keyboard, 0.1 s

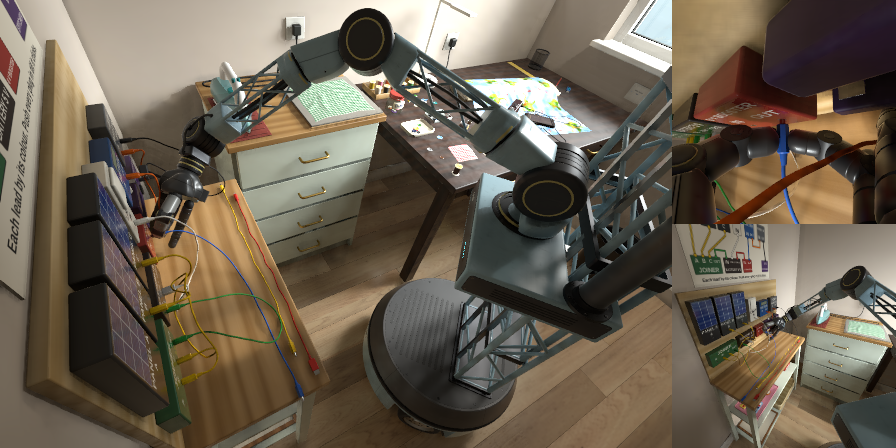R -369 664 504, -29 50 -82, -31 76 57, 5, tips 0 -16 157, 30 102 174, 0 12 159, -30 94 177. Base. Camera 1519, 8 75 66, 99 -10 0

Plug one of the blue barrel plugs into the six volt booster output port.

> a1 s1 x5 thumb 0 -6 2 index 0 4 -1 middle 0 8 5 ring 0 8 -4
